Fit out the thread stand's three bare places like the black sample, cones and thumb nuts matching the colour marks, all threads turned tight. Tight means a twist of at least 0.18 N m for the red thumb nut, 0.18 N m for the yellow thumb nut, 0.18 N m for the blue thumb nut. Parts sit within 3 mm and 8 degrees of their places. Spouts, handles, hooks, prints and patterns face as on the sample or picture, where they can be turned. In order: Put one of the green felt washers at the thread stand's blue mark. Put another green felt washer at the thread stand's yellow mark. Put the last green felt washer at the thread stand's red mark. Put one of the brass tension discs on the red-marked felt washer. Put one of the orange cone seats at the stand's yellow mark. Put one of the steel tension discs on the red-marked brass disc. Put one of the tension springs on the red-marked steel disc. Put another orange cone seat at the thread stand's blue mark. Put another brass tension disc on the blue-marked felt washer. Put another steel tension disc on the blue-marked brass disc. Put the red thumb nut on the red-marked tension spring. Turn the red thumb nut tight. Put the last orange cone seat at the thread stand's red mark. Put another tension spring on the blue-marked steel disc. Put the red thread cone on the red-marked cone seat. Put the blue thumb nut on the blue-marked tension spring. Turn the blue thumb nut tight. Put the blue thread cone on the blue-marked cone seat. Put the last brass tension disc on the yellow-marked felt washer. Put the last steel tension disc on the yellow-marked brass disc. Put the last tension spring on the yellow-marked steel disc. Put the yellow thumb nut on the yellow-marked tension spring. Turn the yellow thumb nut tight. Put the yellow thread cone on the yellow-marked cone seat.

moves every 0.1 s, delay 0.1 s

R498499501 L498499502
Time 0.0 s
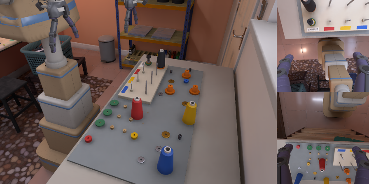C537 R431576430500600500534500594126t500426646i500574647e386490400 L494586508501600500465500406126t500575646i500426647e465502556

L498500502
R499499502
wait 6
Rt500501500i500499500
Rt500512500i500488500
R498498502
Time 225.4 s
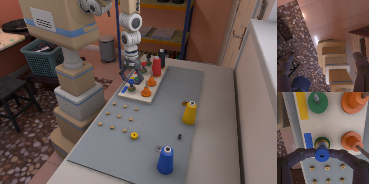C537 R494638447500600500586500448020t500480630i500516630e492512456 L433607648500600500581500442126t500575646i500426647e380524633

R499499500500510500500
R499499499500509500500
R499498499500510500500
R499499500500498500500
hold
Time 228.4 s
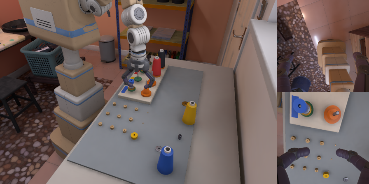C537 R503626418499600501599501488051t500466632i500534633e489511453 L433607648500600500581500442126t500575646i500426647e380524633

R514494453499476499500
R512496458499478500500
R511497463499481500500
R508497472499486499500
R505497482500491499500
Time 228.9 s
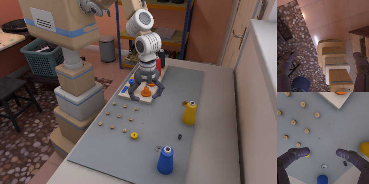C537 R510624398499600501597500525051t500466632i500534633e490521446 L433607648500600500581500442126t500575646i500426647e380524633

R501498492
R499499498
R498498500499500500500
hold
R499499499
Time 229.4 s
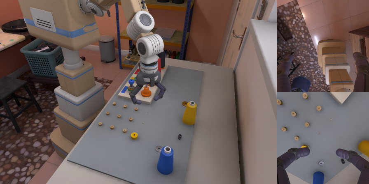C537 R511624395500600500595500530051t500466632i500534633e489524444 L433607648500600500581500442126t500575646i500426647e380524633

hold
hold
B499500500
B494498503
B485496507
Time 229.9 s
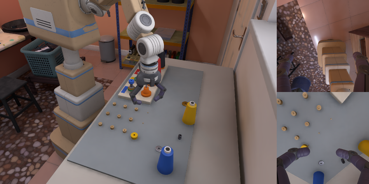C537 R511624395500600500595500530051t500466632i500534633e489525444 L433607648500600500582500442126t500575646i500426647e380524633

B475493511
B465490515
B456487519
B449485522
B444483524
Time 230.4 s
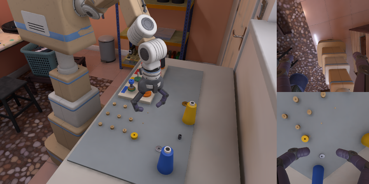C537 R513624381500600500593500536051t500466632i500534633e488525429 L418607629500600500585500448126t500575646i500426647e367524611

B440482526
R499498501 B438482527
B437481528
B436481528
B439482527
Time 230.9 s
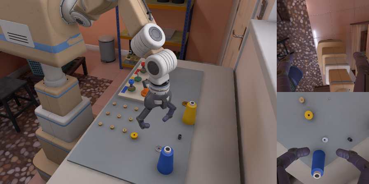C537 R517624363500600500590500544051t500466632i500534633e488524410 L400607601500600500590500456126t500575646i500426647e352524582

B444483524
B450485521
B457487519
B465490515
B474493511
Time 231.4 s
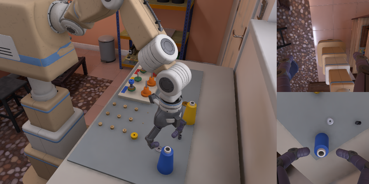C537 R523624346500600500585500552051t500466632i500534633e490524390 L386607572500600501593500463126t500575646i500426647e340525548

B485496507
hold
hold
hold
hold
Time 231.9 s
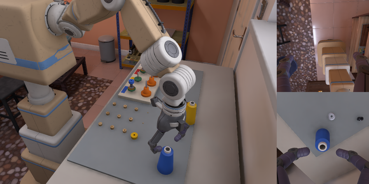C537 R524624343500600500585500553051t500466632i500534633e490524385 L383608568500600500594500465126t500575646i500426647e336525540

hold
hold
hold
hold
R499502499
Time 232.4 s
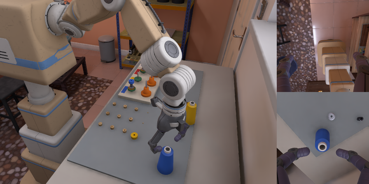C537 R524624343500600500585500553051t500466632i500534633e490524385 L383607567500600500594500465126t500575646i500426647e336524540

R499505498
R498504498
hold
hold
hold
R500505499e499505495
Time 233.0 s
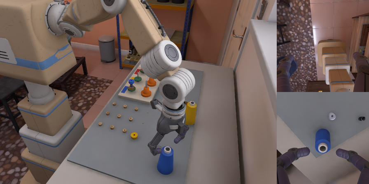C537 R524626343500600500585500553051t500466632i500534633e491526384 L383607567500600500594500465126t500575646i500426647e336524540

R500511499e498509492
R500515499e499512492
R499516499e500512493
R498513500e501510495
R498509500e501508497
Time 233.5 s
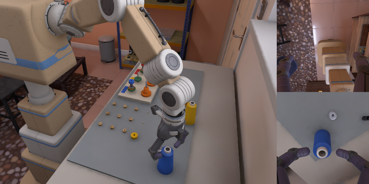C537 R524633342500600501585500553051t500466632i500534633e490530381 L383607567500600500594500465126t500575646i500426647e336524540

R499504500
hold
hold
hold
Rt500505498i500495498
hold
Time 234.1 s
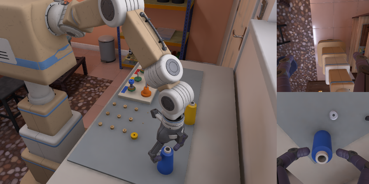C537 R524635342500600500585500553051t500466632i500534633e490532380 L383607567500600500594500465126t500575646i500426647e336525540

Ri500495498
Ri500497499
Rt500502500i500495500
Rt500508500i500495500
Rt500506500i500495500
Rt500500499i500499499
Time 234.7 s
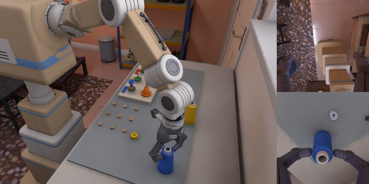C537 R524635342500600500585500553037t500473630i500526631e490532380 L383607567500600500594500465126t500575646i500426647e336525540

Rt500500498i500494497
Rt500503498i500491496
Rt500505498i500491497
R498498499
R498496499t500506498
R498492499i500492497
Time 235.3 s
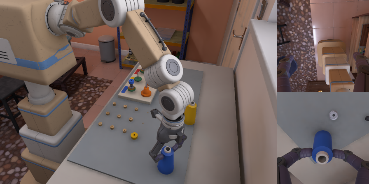C537 R524636342500600500585500553035t500473630i500525630e490532380 L383607567500600500594500465126t500575646i500426647e336525540

R499488502
R500484506500499500500e496489502
R501482516500498500500e497483506
R502481530500498499500e500476515
R503481540501497500500e502474522
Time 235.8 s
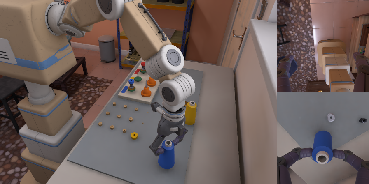C537 R525629346500600500584500555035t500473630i500525630e488526382 L383607567500600500594500465126t500575646i500426647e336524540

R503481546501496500500e502474526
R501482548501496500500
R499483548501496500500
R498483549501496500500
R497484549501496500500
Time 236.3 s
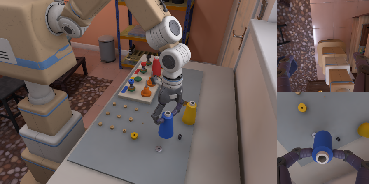C537 R527620371500600500580500560035t500473630i500525630e488511395 L383607568500600500594500465126t500575646i500426647e336524540

R495485549501496500500
R493485549501496500500
R493487544501496500500
R493491533501497500500e489499485
R494492526501498501500e488507467
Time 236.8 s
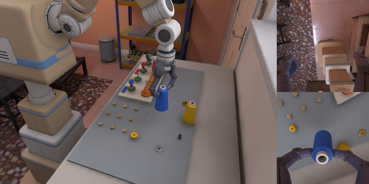C537 R524613398500600499575500566035t500473630i500525630e483500407 L383607568500600500594500465126t500575646i500426647e336524540

R494491524501498500500e493507478
R491491532500497500500e498503492
R487490543500496500500e502505494
R484490549501496500500e506510492
R483491548501496500500e513514494
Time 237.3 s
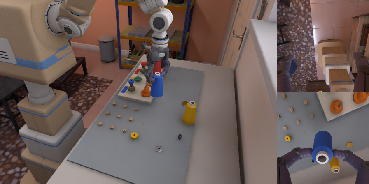C537 R520609418500600500571500571035t500473630i500525630e480504396 L383607568500600500594500465126t500575646i500426647e336524540

R483493544501496501500e519517497
R484497538500497501500e523518501
R487501529500498500500e522519503
R491504518501498500500e517514504
R494504509e510507503
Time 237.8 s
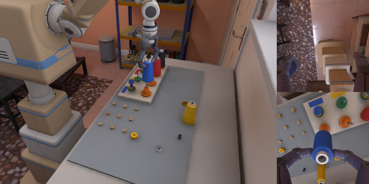C537 R512608439500600500566500575035t500473630i500525630e490512395 L383607568500600500594500465126t500575646i500426647e336524540

Re504503503
hold
hold
R499499500
R500502500
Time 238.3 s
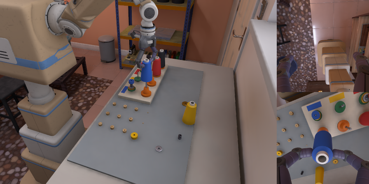C537 R512609440500600500566500575035t500473630i500525630e490513396 L383607567500600500594500465126t500575646i500426647e336524540

R499503500
R499503499
R498505499
R498508499
R498511499
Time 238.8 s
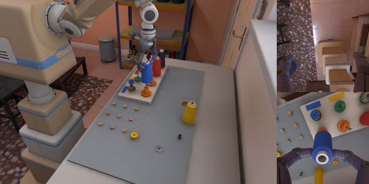C537 R512611441500600501566500575035t500473630i500525630e492514396 L383607567500600500594500465126t500575646i500426647e336524540

R499515499
R499519499
R499521499
R499519499
R498517499
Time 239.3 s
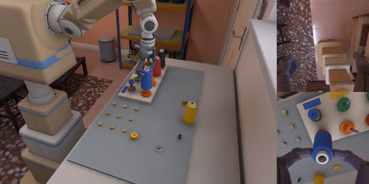C537 R512623440500600500566500575035t500473630i500525630e498521398 L383607567500600500594500465126t500575646i500426647e336524540

R498512500
R498506499
R498502499
hold
hold
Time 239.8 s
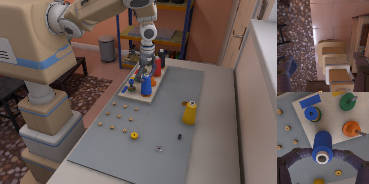C537 R512628441500600500566500575035t500473630i500525630e500524398 L383607567500600500594500465126t500575646i500426647e336524540

R499498499t500505498i500494499
R499497499t500502499i500498499
Rt500499500i500501500
R499495499t500496500i500503500
R501489497500499500500t500494500i500505500
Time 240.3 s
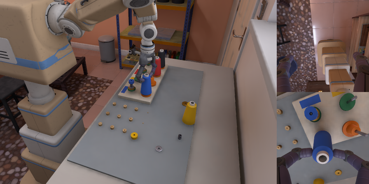C537 R512628440500600500566500575037t500473630i500526631e500524398 L383607567500600500594500465126t500575646i500426647e336524540

R505485493500497500500t500494501i500506500
R516490483499493499500t500497501
R528499475499489499500
R537508473500486500500
R542514474500484500500
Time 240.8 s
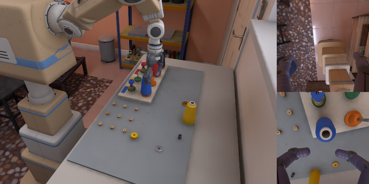C537 R521625432500600500556500583048t500467631i500532631e496520396 L383607567500600500594500465126t500575646i500426647e336524540

R543519480500484499500
R544522487500485499500
R545524494500485499500
R544525499500485499500
R538526502499488499500
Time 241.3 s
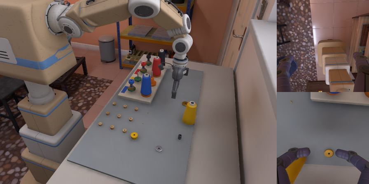C537 R547637425499600500529500596049t500467631i500532631e505531402 L383607568500600500594500465126t500575646i500426647e336524540

R531526504499490499500
R519522503500494499500
R508516501
R501507501500499498500
R498501500
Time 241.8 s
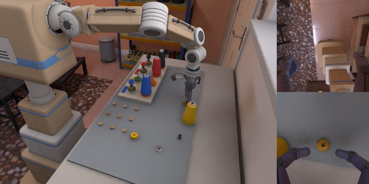C537 R559649426499600500517500599049t500467631i500532631e513550410 L383607568500600500594500465126t500575646i500426647e336524540

hold
hold
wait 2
R496498498
hold
R496497498
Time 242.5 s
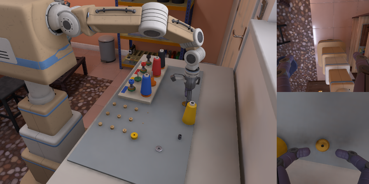C537 R559649426501600500516500599049t500467631i500532631e513550410 L383607567500600500594500465126t500575646i500426647e336524540

hold
hold
R497498499
R497502499t500501500i500498500
R497509500t500503499i500494498
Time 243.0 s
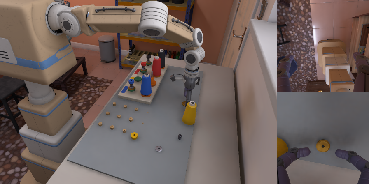C537 R559649426501600500516500599049t500467631i500532631e513549410 L383607568500600500594500465126t500575646i500426647e336524540

R498512500t500501500i500498500
R498510499t500503499i500496499
R497506499t500499500i500499500
R496502498500500500500t500501499i500496499
Ri500502501
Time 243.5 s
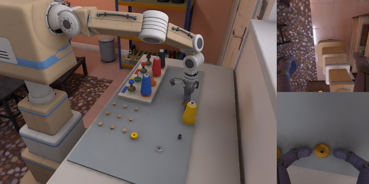C537 R559655427500600500516500599042t500469630i500528630e513556411 L383607567500600500594500465126t500575646i500426647e336524540

R497498498
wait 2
Ri500503501
Rt500506501i500496501
hold
Rt500505500
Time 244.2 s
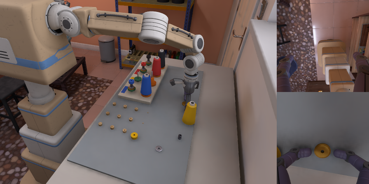C537 R559655426500600500516500599040t500471630i500528630e513557411 L383607567500600500594500465126t500575646i500426647e336524540

Rt500503500i500495500
Ri500495500
Rt500497500i500495500
Rt500498500i500499500
Rt500501499i500497499
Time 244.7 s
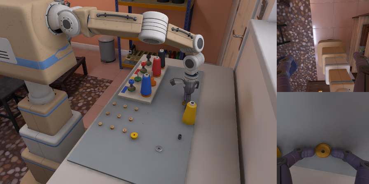C537 R559655427500600500516500599030t500476630i500523631e513557411 L383607567500600500594500465126t500575646i500426647e336524540

Rt500504499i500495498
Rt500504499
R496496499i500495498
R496492499t500503499e500490502
R496487500t500502499i500497499e500485502
R496480501e499480500
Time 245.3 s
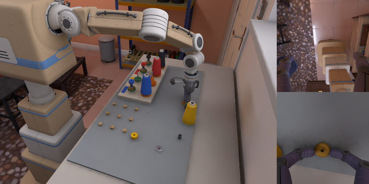C537 R559653427500600499516501599027t500476630i500520630e513554411 L383607567500600500594500465126t500575646i500426647e336524540

R491474508i500497499
R484468518t500503499i500496499
R478468527
R472469531501499501500i500495499
R468471534t500504499i500494498
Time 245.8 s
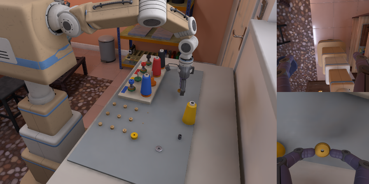C537 R552639436501600500516500599027t500477630i500521630e512541410 L383607568500600500594500465126t500575646i500426647e336524540

R465474534500499501500i500493497
R462478533t500505498
R459480532i500492496
R457483530500499501500e501495508
R454485528t500506497i500491496e501494511
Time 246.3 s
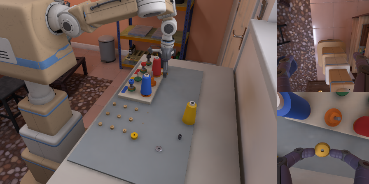C537 R533627455501600500515500599027t500477630i500520631e510534411 L383607568500600500594500465126t500575646i500426647e336524540

R451490525
R450495521501499501500
R452503518
R459512514
R470518508500500501500
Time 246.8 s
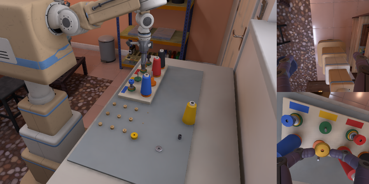C537 R508625468501600500513500599027t500477630i500520631e511532418 L383607567500600500594500465126t500575646i500426647e336524540

R484517504
R493512501
hold
R498499499
hold
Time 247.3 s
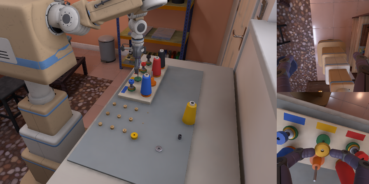C537 R502632469500600500513500599027t500477630i500520631e512533425 L384607567500600500594500465126t500575646i500426647e336524540

L498499499
hold
hold
R500499499
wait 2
R499498499
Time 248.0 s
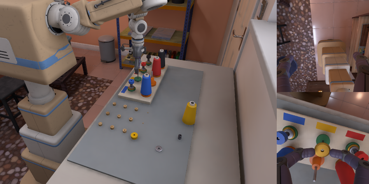C537 R502632469500600500513500599027t500477630i500520631e512533425 L383607567500600500594500465126t500575646i500426647e336524540

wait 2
R500500500
R501502500
R500502500
R499503500
R498507499
